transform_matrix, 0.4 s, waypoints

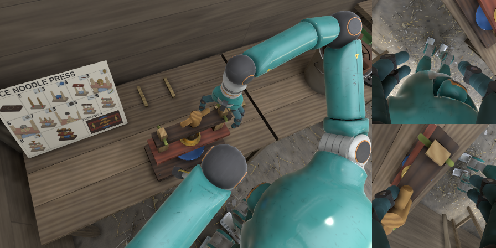R 421 -100 323, 2 0 -100, -94 -33 -2, 101, tips 0 -60 145, 12 58 146, -12 58 146. L 291 148 403, 0 1 -100, 39 -92 -1, 71, tips 0 45 146, 12 -43 147, -12 -43 147. Base. Camera 283 298 1020, 25 -38 -89, -73 -68 9
right matrix: 0.332 -0.943 0.015 0.421 -0.943 -0.332 0.004 -0.100 0.002 -0.016 -1.000 0.323; gripper: 0.101; thumb: 0.000 -0.060 0.145; index: 0.012 0.058 0.146; middle: -0.012 0.058 0.146
left matrix: 0.921 0.391 -0.004 0.291 0.391 -0.921 0.006 0.148 -0.002 -0.007 -1.000 0.403; gripper: 0.071; thumb: 0.000 0.045 0.146; index: 0.012 -0.043 0.147; middle: -0.012 -0.043 0.147
base: 0.000 0.000 0.000

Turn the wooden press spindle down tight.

right matrix: 0.333 -0.943 -0.011 0.380 -0.942 -0.333 0.032 -0.056 -0.034 0.000 -0.999 0.323; gripper: 0.100; thumb: 0.000 -0.059 0.146; index: 0.012 0.059 0.146
left matrix: 0.921 0.391 -0.003 0.291 0.391 -0.920 0.005 0.148 -0.001 -0.006 -1.000 0.403
